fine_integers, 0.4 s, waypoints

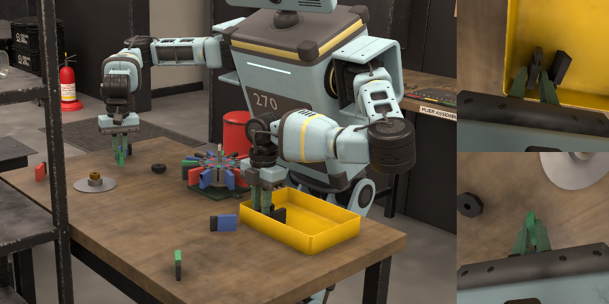R 435 -323 50, 0 0 -100, 95 -31 0, 11. L 355 205 37, 1 0 -100, -1 100 0, 22. Base. Camera 1363 1268 682, -61 -72 -32, -77 64 2
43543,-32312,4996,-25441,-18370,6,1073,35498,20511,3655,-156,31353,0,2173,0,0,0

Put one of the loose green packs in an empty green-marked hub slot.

43538,-32310,5001,-25450,-18378,-5,7,35593,20013,8567,-154,31353,-3,2173,0,0,0
